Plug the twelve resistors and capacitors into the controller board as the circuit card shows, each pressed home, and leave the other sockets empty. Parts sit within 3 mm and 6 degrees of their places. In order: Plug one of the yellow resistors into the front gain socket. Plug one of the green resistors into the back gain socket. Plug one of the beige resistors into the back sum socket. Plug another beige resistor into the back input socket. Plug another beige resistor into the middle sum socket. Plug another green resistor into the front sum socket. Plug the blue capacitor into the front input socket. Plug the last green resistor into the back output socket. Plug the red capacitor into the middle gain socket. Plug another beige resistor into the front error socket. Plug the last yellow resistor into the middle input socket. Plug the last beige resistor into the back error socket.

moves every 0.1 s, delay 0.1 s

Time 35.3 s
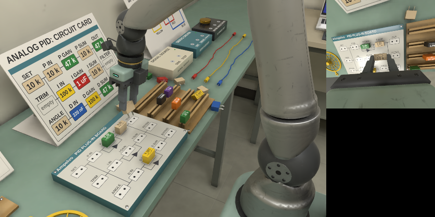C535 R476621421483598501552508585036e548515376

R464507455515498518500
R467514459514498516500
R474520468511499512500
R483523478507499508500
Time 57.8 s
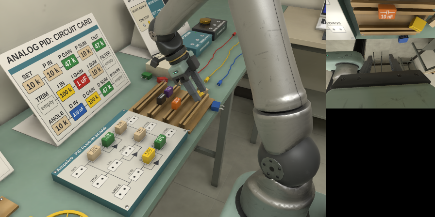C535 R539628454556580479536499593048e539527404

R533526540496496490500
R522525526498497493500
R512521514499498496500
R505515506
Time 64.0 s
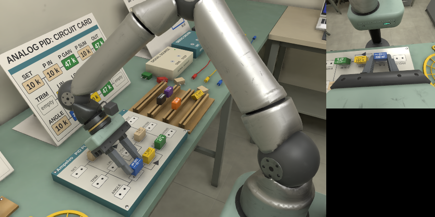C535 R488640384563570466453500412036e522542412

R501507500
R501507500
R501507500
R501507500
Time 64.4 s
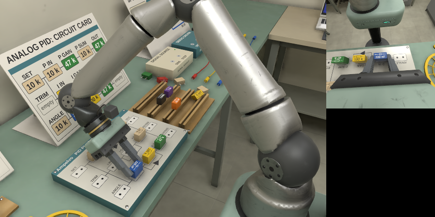C535 R488642384563570467453500412036e520543412

R501509500
R501510500
R501508500
hold
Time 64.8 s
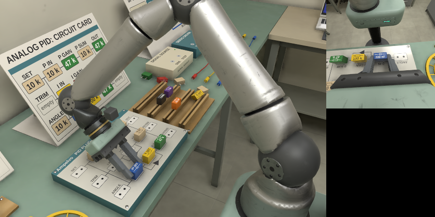C535 R488643384563570466453500412036e520544413

hold
R501503500
R500499500
hold
R500498500
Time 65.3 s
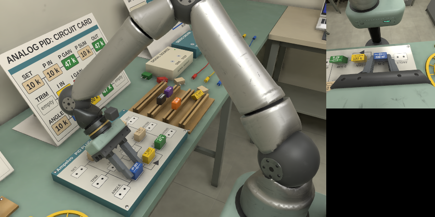C535 R488643384563571467453500412036e520543413

hold
hold
R500500500500500500500
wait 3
R500500500500500500514
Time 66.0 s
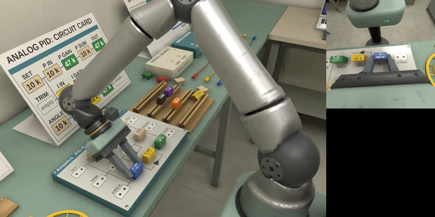C535 R488643384562571467453500412036e520543413

R500500500500500500512
hold
hold
R500496500
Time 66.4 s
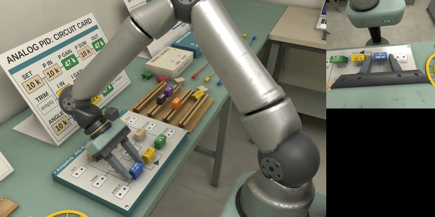C535 R488643384562571467453500412048e520543413

R500487500500501499500
R500478501
R500469504501501500500
R500466513504503500500
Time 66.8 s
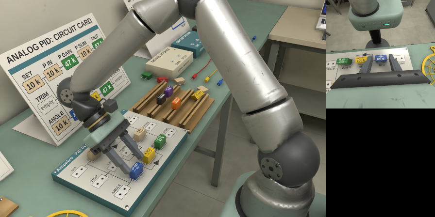C535 R488634385562571467452501412048e524538410

R500474530510506500500
R499485546515510501500
R499492556518513501500
R499495561519514501500
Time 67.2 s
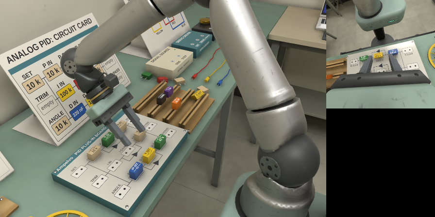C535 R488625403557578474440518422048e531533407

R499498563520514502500
R500500562520515503500
R499502562519515503500
R499504563519516504500
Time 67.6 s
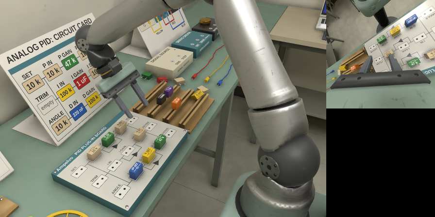C535 R488625431550586485423535446048e533533410

R499505563519516505500
R499505563518516506500
R498506563518516506500
R499507563517517507500
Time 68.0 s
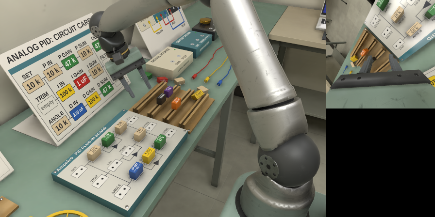C535 R488626459541591498411539478048e533537414

R499508562517517507500
R499508562516517508500
R498509562516517509500
R499511562515517509500
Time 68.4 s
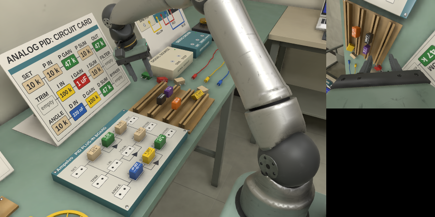C535 R488630487531594511405530512048e532544422

R498512561514517510500
R498514561514517511500
R499516560514517511500
R498518551512514510500
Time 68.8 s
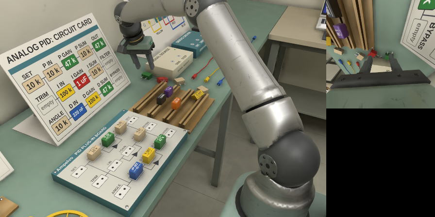C535 R488635514521595524410510542048e530556431

R498518535508509507500
R499516519504505504500
R499512508502502502500
R499507502
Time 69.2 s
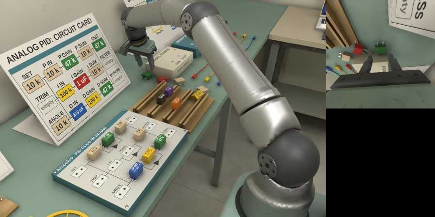C535 R488641524518594529414500551048e529564436

hold
hold
hold
R500507499500501500500
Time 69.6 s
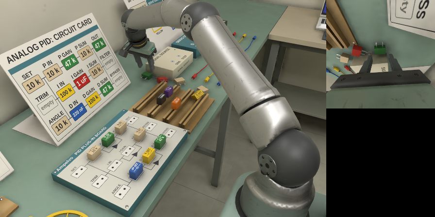C535 R488642524517594530414500551048e529564436

R500514499
R500518499500501500500
R500518500
R500514500
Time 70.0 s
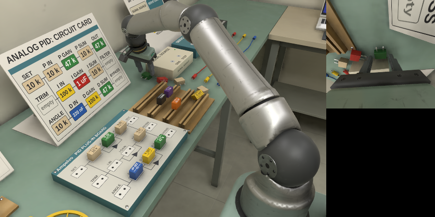C535 R488649524518594529415500552048e528566437

R500507500
R500502500
hold
R500500500500500500460
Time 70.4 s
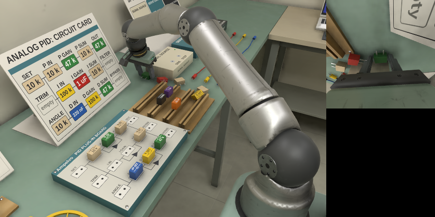C535 R488651524518594529415500552048e528567437

R500500500500500500460
R500501500500500500490
R500500500500500500490
R500500500500500500490
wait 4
R500493498
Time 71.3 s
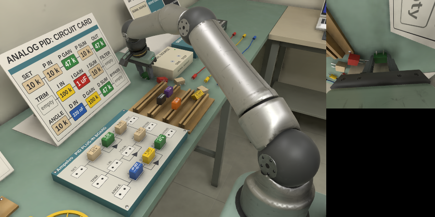C535 R488651524518594529415500552036e528567437

R499484494
R498477479
R497476463500499500500
R496478450
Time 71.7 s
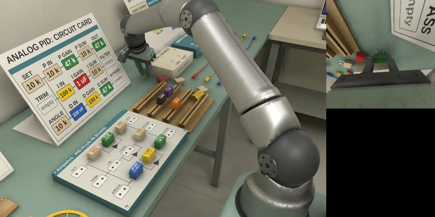C535 R487643515517594530414499551036e529555431

R496484444499499500500
R496488440
R496491439499499499500
R495494439
